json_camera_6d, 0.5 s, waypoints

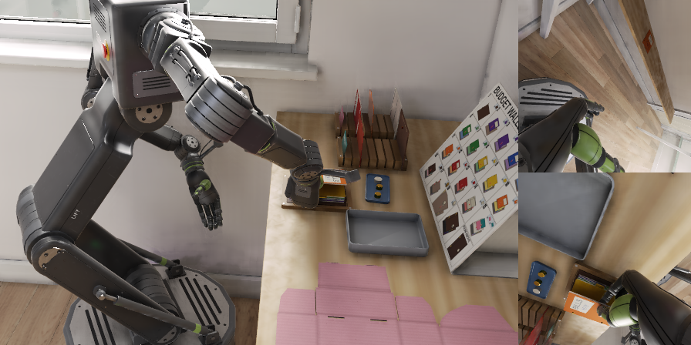R 135 23 1492, 24 -26 93, -18 93 31, 0, tips 15 40 124, 16 53 126, 6 45 63, -10 42 56, -22 42 50. L -147 106 1793, 1 57 -82, -51 -70 -50, 96, tips 15 12 123, 21 -106 124, 4 -106 125, -13 -107 122, -28 -104 102. Base. Camera 1616, 3 -86 -51
{"right": {"position": [0.135, 0.023, 1.492], "rotation": [0.953, 0.243, -0.181, -0.179, 0.933, 0.311], "gripper": 0.000, "thumb": [0.015, 0.040, 0.124], "index": [0.016, 0.053, 0.126], "middle": [0.006, 0.045, 0.063], "ring": [-0.010, 0.042, 0.056], "little": [-0.022, 0.042, 0.050]}, "left": {"position": [-0.147, 0.106, 1.793], "rotation": [0.860, -0.424, -0.285, -0.511, -0.700, -0.500], "gripper": 0.096, "thumb": [0.015, 0.012, 0.123], "index": [0.021, -0.106, 0.124], "middle": [0.004, -0.106, 0.125], "ring": [-0.013, -0.107, 0.122], "little": [-0.028, -0.104, 0.102]}, "base": [0.000, 0.000, 0.000]}

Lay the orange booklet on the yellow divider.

{"right": {"position": [0.135, 0.033, 1.498], "rotation": [0.953, 0.238, -0.186, -0.175, 0.937, 0.303], "gripper": 0.000, "thumb": [0.016, 0.051, 0.120], "index": [0.018, 0.041, 0.121], "middle": [0.006, 0.045, 0.063], "ring": [-0.010, 0.042, 0.057], "little": [-0.021, 0.042, 0.050]}, "left": {"position": [-0.147, 0.106, 1.793], "rotation": [0.860, -0.424, -0.284, -0.510, -0.700, -0.499], "gripper": 0.096, "thumb": [0.015, 0.012, 0.123], "index": [0.021, -0.106, 0.124], "middle": [0.004, -0.106, 0.125], "ring": [-0.013, -0.107, 0.122], "little": [-0.028, -0.104, 0.102]}, "base": [0.000, 0.000, 0.000]}
